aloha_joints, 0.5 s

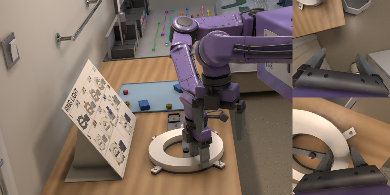R joints 98 7 68 91 -59 -82 96, 438 51 31, 0 0 -100, -14 99 0, 57. L joints 152 57 40 102 84 110 -139, 472 328 281, 0 0 -100, -72 69 0, 94. Torso joints 652. Base. Camera 855 1316 868, -19 -89 -41, -96 26 -12
[2.654, 0.991, 0.693, 1.778, 1.468, 1.925, -2.419, 1.00, 1.707, 0.122, 1.185, 1.588, -1.025, -1.425, 1.684, 0.61, 0.652, 0.000, 0.000, 0.000]

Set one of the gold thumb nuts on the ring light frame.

[2.656, 0.992, 0.693, 1.777, 1.468, 1.926, -2.420, 1.00, 1.781, 0.480, 1.186, 1.894, -1.049, -1.470, 1.492, 0.45, 0.652, 0.000, 0.000, 0.000]
